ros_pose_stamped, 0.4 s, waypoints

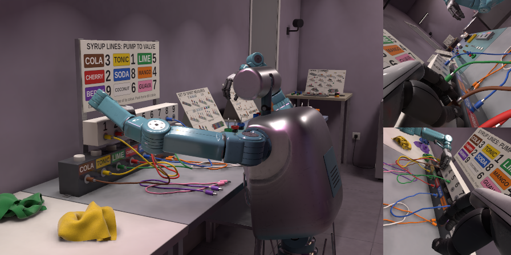R 422 -371 288, 9 17 -98, 58 79 19, 24, tips 15 27 124, 24 67 125, 7 66 125. L 651 137 197, 8 -43 -90, 0 90 -43, 9, tips 18 -34 124, 25 -58 125, 8 -58 125. Base. Camera -347 1566 520, 45 -88 -18, -89 -45 0
right_pose: {position: {x: 0.4223, y: -0.3707, z: 0.2878}, orientation: {x: 0.309, y: 0.946, z: 0.097, w: 0.013}}
right_gripper: {position: 0.0244}
right_thumb: {thumb_x: 0.0150, thumb_y: 0.0271, thumb_z: 0.1243}
right_index: {index_x: 0.0240, index_y: 0.0666, index_z: 0.1252}
right_middle: {middle_x: 0.0066, middle_y: 0.0664, middle_z: 0.1252}
left_pose: {position: {x: 0.6514, y: 0.1374, z: 0.1973}, orientation: {x: -0.010, y: 0.975, z: -0.218, w: 0.037}}
left_gripper: {position: 0.0095}
left_thumb: {thumb_x: 0.0180, thumb_y: -0.0338, thumb_z: 0.1244}
left_index: {index_x: 0.0247, index_y: -0.0584, index_z: 0.1254}
left_middle: {middle_x: 0.0077, middle_y: -0.0583, middle_z: 0.1253}
base: {forward: 0.0000, left: 0.0000, turn_left: 0.000}

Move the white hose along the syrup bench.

right_pose: {position: {x: 0.4242, y: -0.3707, z: 0.2872}, orientation: {x: 0.309, y: 0.946, z: 0.096, w: 0.013}}
right_gripper: {position: 0.0247}
right_thumb: {thumb_x: 0.0153, thumb_y: 0.0266, thumb_z: 0.1243}
right_middle: {middle_x: 0.0066, middle_y: 0.0665, middle_z: 0.1252}
left_pose: {position: {x: 0.6610, y: 0.1397, z: 0.1958}, orientation: {x: -0.016, y: 0.975, z: -0.218, w: 0.030}}
left_gripper: {position: 0.0000}
left_thumb: {thumb_x: 0.0169, thumb_y: -0.0609, thumb_z: 0.1124}
left_index: {index_x: 0.0213, index_y: -0.0460, index_z: 0.1202}
left_middle: {middle_x: 0.0057, middle_y: -0.0445, middle_z: 0.1190}
base: {forward: 0.0001, left: 0.0001, turn_left: 0.000}
